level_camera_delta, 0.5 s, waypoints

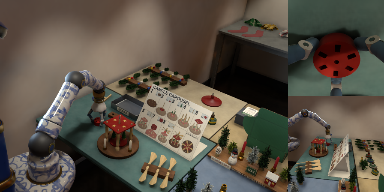R -183 1180 1640, 0 100 0, 100 0 -5, 55, tips 0 -35 146, 31 18 146, -31 19 146. Base. Camera 1937, 4 51 86, 100 -9 0

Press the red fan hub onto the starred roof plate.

R503468495499500501485t500538480i455474468m545473467 B500500500
